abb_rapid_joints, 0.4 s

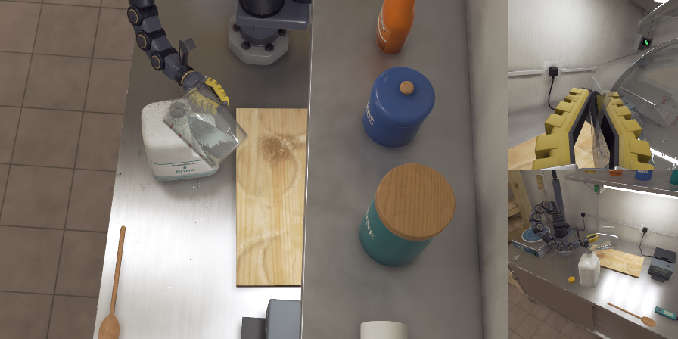R joints 43 14 29 32 43 23 19, 368 -78 328, 66 73 18, 72 -69 12, 0. Camera 1089 -8 1746, -38 1 -93, -6 100 4
MoveAbsJ [42.7,13.6,29.0,31.6,42.7,23.0,18.6], vmax, fine, tool0;
g_MoveTo 0.0;

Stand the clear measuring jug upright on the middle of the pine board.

MoveAbsJ [42.6,12.5,27.0,31.6,42.9,21.8,20.6], vmax, fine, tool0;
